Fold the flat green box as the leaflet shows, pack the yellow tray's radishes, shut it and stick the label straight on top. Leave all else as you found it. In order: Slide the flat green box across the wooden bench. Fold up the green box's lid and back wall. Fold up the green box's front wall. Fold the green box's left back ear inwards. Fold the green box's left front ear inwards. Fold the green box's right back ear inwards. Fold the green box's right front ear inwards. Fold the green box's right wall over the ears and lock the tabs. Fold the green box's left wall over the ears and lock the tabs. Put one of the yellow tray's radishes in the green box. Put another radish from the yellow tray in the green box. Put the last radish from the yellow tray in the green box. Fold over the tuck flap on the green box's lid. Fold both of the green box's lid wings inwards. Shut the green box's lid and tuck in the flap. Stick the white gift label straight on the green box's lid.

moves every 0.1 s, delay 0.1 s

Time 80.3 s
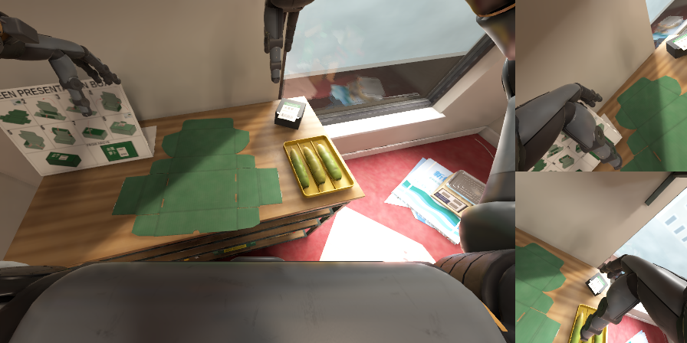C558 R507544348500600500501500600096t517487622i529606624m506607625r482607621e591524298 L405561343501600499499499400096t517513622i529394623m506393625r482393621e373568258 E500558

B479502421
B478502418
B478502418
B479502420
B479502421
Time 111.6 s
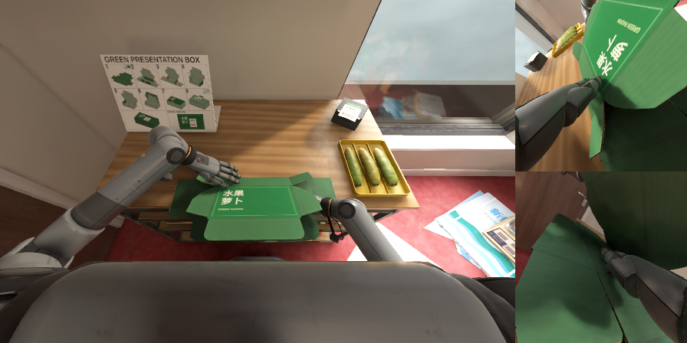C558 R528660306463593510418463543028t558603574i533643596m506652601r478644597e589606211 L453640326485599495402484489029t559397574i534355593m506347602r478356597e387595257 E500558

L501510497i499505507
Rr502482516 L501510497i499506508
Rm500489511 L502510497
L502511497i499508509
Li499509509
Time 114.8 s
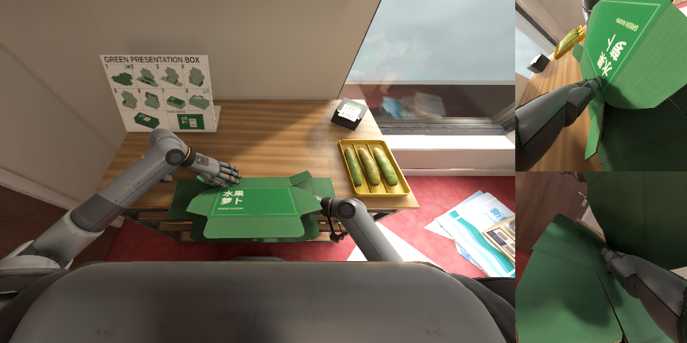C558 R528660306463593510418463543028t558603574i533643596m506653602r478645597e589606211 L454641326488599496402487488029t559397574i533357596m506347602r478356597e387596256 E500558

hold
Rm500491508r502481517
hold
hold
Rm500490509
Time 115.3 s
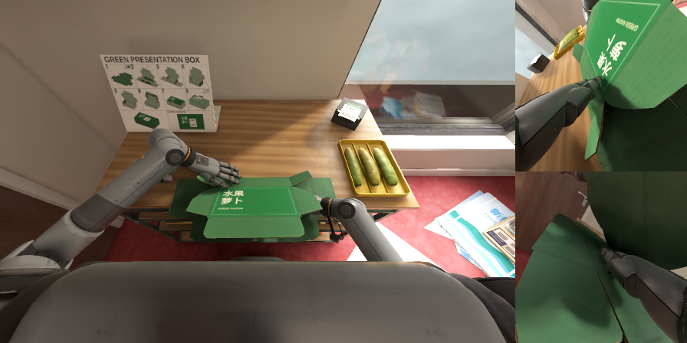C558 R528660306464593510418463543028t558603574i533643596m506653601r478645596e589606211 L454641326487599496402487488028t559397574i533357596m506347602r478356597e387595256 E500558

Rm500491509r502480517 Lt500500499
hold
Rm500492508 Lt499500500
Rm500492509
Li498515513
Rm500491509
Rm500491509 Li498515514
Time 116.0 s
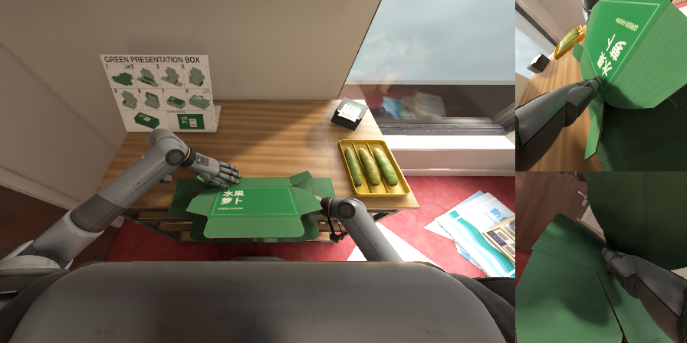C558 R528659306464593510418463543028t558603574i533643596m506653601r478644597e589606211 L454641326487599496402487488028t558397574i533357596m506347602r478356597e387595256 E500558

Li498516514
Rm500491509 Li498516515
hold
hold
Li498517515
hold
Li498517516
Rm500492509 Li498517516
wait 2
Rm500492508
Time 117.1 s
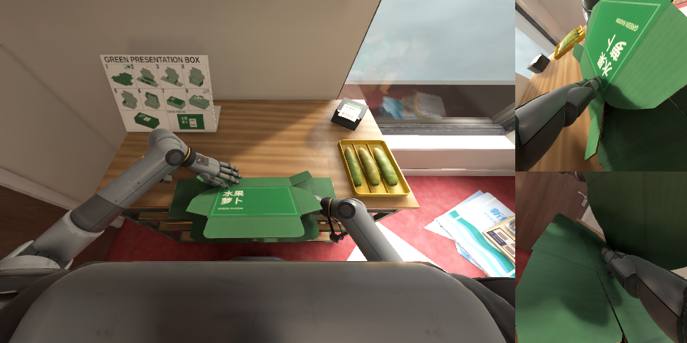C558 R528660306464593510418463543028t558603574i533643596m506653601r478645597e589606211 L454641326488599496402487488028t558397574i533357596m506347602r478356597e387596256 E500558

hold
Rm500493507
Rm500492508
hold
hold
hold
Rr502481517
hold
hold
hold
Rm500492508
Rr502480517
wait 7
Rm500493508 Li498517515
hold
hold
Rm500493507
Rm500494506
hold
Rm500493507
hold
Rr502479517
hold
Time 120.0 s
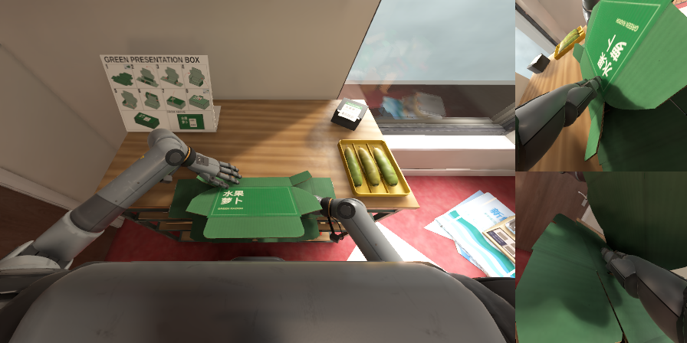C558 R528660306464593510418463543028t558603574i533643596m506653601r478644597e589606211 L454641326488599496401487488028t558397574i533357596m506347602r478356597e387596256 E500558

hold
hold
hold
hold
Rr502479518
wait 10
Li498516515
hold
hold
hold
Li498516514
Rm500493508
hold
Rr503479519
Rm500493507
hold
Rr502480518
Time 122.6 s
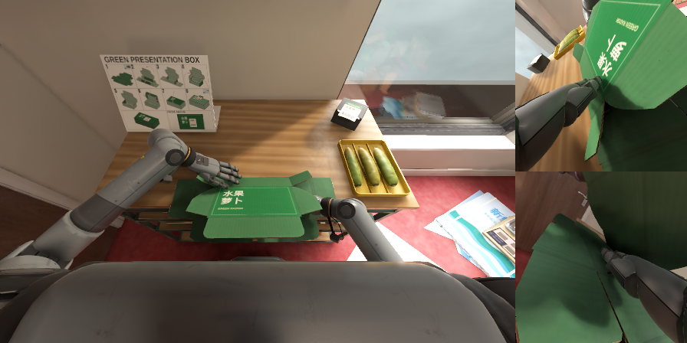C558 R528659306464593510418463543028t558603574i533643596m506653601r478645597e589606211 L454641326488599496402487488028t558397574i533357596m506347602r478356597e387596256 E500558

L499511497
Rr503479518 L499508499498504508500i498516515
L498503502499504507500
L497497505500503506500
L497493511500503502500i498514512
Rr502480517 L498491516500503497500i498511509
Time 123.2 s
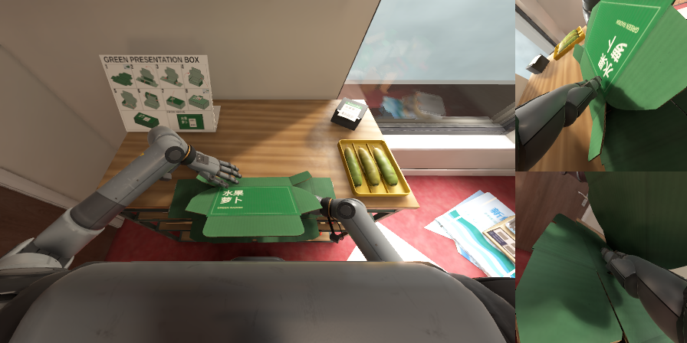C558 R528659306464593510418463543028t558603574i533643596m506653601r478645597e588606210 L454639327487599495402486490026t558397574i533361601m506347602r478356597e387595258 E500558

L500492519501503492500
L503493522501503488500i500499499
R503513497r503479517 L504495522501502487500t502500500i501493494
L503497522500501488500i501489490
L503498520500500489500t499500500i501489490
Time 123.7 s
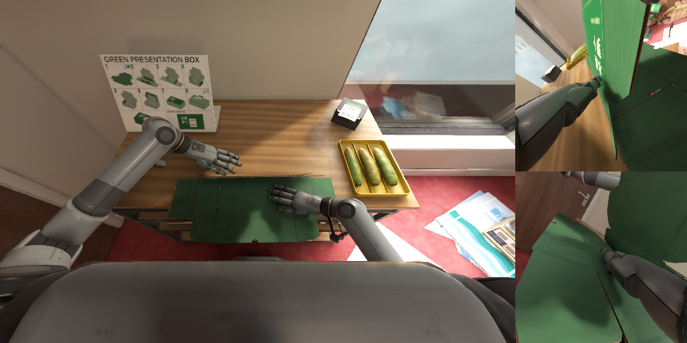C558 R528659306464593510418463543028t558603574i533643596m506653601r478644597e589606210 L455635336504600496400503493022t558397574i532369608m506347602r478356597e390596262 E500558

L503499518500500491500t498500500i501493493
L502501516500500493500i501496496
L501501515500500495500
L501502513500500497500
L501502512500500498500t500499500
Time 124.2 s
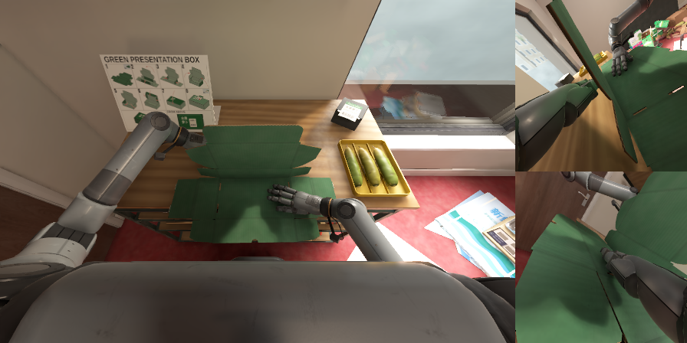C558 R528659306464593510418463543028t558603574i533643596m506653601r478644597e589606210 L457634346520598496402520494028t557397574i533357597m506347602r478356597e394598268 E500558

L501502512500500498500
L501502512501500498500t501500500
L499502513501499498500
R503512497 L496501514502499498500
R502509498494500496500 L487499514503499499500
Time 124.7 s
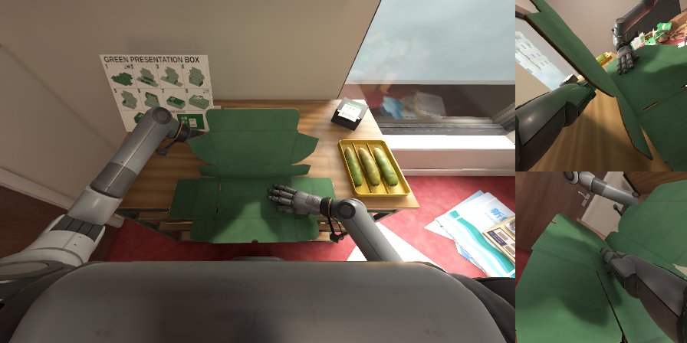C558 R528659306464593510418463543028t558603574i533643596m506653601r478644597e589606210 L457635351524597497403523493028t558397574i533357597m506347602r478356597e396598271 E500558

R502505498496500497500 L477499513504499500500t499500500
R501496498497500498500r503479517 L465500509504499501500
R501487498498500499500r502482515 L456499504504499501500
R501483498499500499500m499500500 L451499500
R500483499m500505495r502488509 L449499499502500500500
